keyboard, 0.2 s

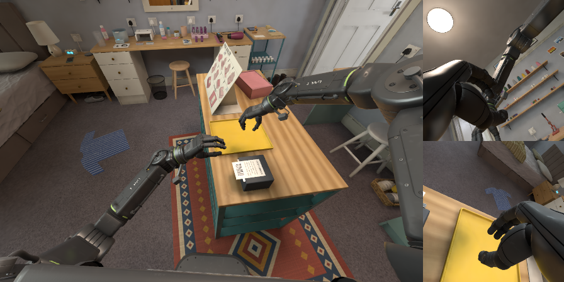R 158 454 463, 0 100 0, -97 0 23, 28, tips 13 19 105, 17 60 105, 3 60 105, -10 60 102, -23 62 92. L 29 395 304, 96 24 12, -24 97 -3, 26, tips 12 -20 104, 20 -59 105, 5 -59 105, -8 -34 56, -18 -33 50. Base. Camera 1404, 0 76 65, 100 0 0

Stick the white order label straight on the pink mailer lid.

L> d3 f33 s2 x1
